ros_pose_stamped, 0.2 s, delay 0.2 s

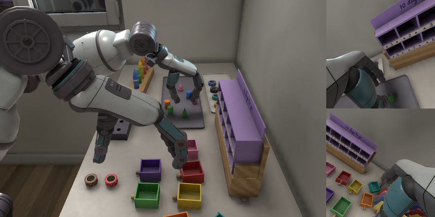R 684 -154 229, 0 0 -100, 100 0 0, 119, tips 21 -14 152, 30 130 154, 6 130 155. L 790 278 90, 4 1 -100, -98 -22 -5, 34, tips 21 -31 153, 34 -85 155, 9 -85 154. Base. Camera 752 -498 554, -4 83 -55, 100 2 -4
right_pose: {position: {x: 0.6836, y: -0.1541, z: 0.2287}, orientation: {x: 0.707, y: 0.707, z: 0.000, w: 0.000}}
right_gripper: {position: 0.1190}
right_thumb: {thumb_x: 0.0213, thumb_y: -0.0135, thumb_z: 0.1519}
right_index: {index_x: 0.0300, index_y: 0.1296, index_z: 0.1536}
right_middle: {middle_x: 0.0057, middle_y: 0.1302, middle_z: 0.1545}
left_pose: {position: {x: 0.7896, y: 0.2780, z: 0.0901}, orientation: {x: -0.780, y: 0.625, z: -0.013, w: 0.018}}
left_gripper: {position: 0.0337}
left_thumb: {thumb_x: 0.0215, thumb_y: -0.0310, thumb_z: 0.1531}
left_index: {index_x: 0.0337, index_y: -0.0849, index_z: 0.1545}
left_middle: {middle_x: 0.0092, middle_y: -0.0852, middle_z: 0.1543}
base: {forward: 0.0000, left: 0.0000, turn_left: 0.000}

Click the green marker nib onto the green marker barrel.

right_pose: {position: {x: 0.6837, y: -0.1540, z: 0.2282}, orientation: {x: 0.707, y: 0.707, z: 0.000, w: 0.000}}
left_pose: {position: {x: 0.7890, y: 0.2777, z: 0.0426}, orientation: {x: -0.780, y: 0.626, z: -0.013, w: 0.018}}
left_gripper: {position: 0.0242}
left_thumb: {thumb_x: 0.0216, thumb_y: -0.0351, thumb_z: 0.1531}
left_index: {index_x: 0.0337, index_y: -0.0807, index_z: 0.1546}
left_middle: {middle_x: 0.0092, middle_y: -0.0809, middle_z: 0.1543}
base: {forward: 0.0000, left: 0.0001, turn_left: 0.000}
